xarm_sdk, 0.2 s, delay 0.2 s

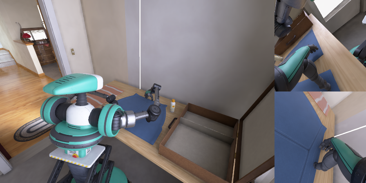R 710 -332 24, 21 -11 -97, 48 88 0, 57, tips 15 11 124, 21 83 126, 4 83 125, -12 84 122, -28 86 109. L 303 -169 16, -1 0 -100, 38 92 -1, 96, tips 15 26 115, 21 -120 115, 4 -120 117, -12 -120 113, -28 -116 93. Base. Camera -436 -517 785, 83 23 -50, 26 -97 -1
right.set_servo_cartesian([709.9, -331.6, 23.9, 179.9, 13.9, 151.3])
right.set_gripper_position(507)
right.move_thumb(15.1, 10.7, 124.1)
right.move_index(20.5, 83.0, 125.7)
right.move_middle(4.0, 82.8, 125.2)
right.move_ring(-12.1, 84.2, 121.5)
right.move_little(-27.6, 85.6, 109.2)
left.set_servo_cartesian([302.8, -169.4, 15.7, -179.6, -0.3, 157.6])
left.set_gripper_position(850)
left.move_thumb(15.3, 26.1, 114.9)
left.move_index(21.1, -119.5, 115.3)
left.move_middle(3.9, -119.7, 116.9)
left.move_ring(-12.1, -120.1, 113.3)
left.move_little(-27.8, -115.9, 93.4)
base.move(0.0, 0.0, 0.0)

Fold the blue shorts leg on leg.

right.set_servo_cartesian([709.9, -332.0, 18.0, 179.9, 13.9, 151.3])
right.set_gripper_position(512)
right.move_thumb(15.2, 10.4, 124.2)
right.move_index(20.5, 82.4, 125.7)
right.move_middle(3.8, 83.3, 125.2)
right.move_ring(-12.1, 84.5, 121.5)
right.move_little(-27.7, 86.4, 109.1)
left.set_servo_cartesian([303.1, -169.5, 10.3, -179.6, -0.3, 157.7])
left.move_thumb(15.3, 26.8, 114.5)
left.move_index(21.0, -119.6, 115.5)
left.move_middle(3.9, -119.6, 116.9)
left.move_ring(-12.2, -120.6, 112.5)
left.move_little(-28.2, -117.2, 92.1)
base.move(-0.1, 0.0, 0.0)
